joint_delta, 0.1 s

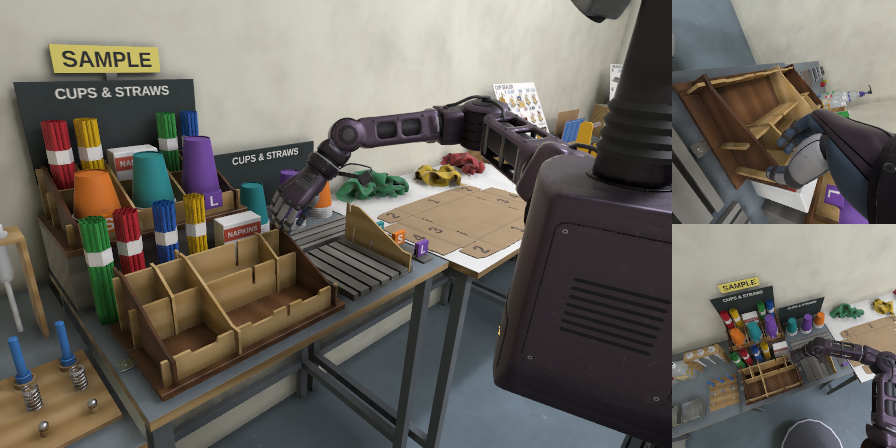R joints 106 59 -111 98 112 -46 -62, 540 -209 116, 38 -12 -92, 12 99 -8, 27, tips 13 19 105, 18 59 105, 3 58 105, -10 56 102, -23 57 92. Torso joints 568. Base. Camera 116 448 452, 41 -82 -39, -88 -47 5

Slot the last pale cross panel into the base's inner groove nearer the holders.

R517557522502521443454501t499501500i500501500m500501500r500503500l500504499 B500500500
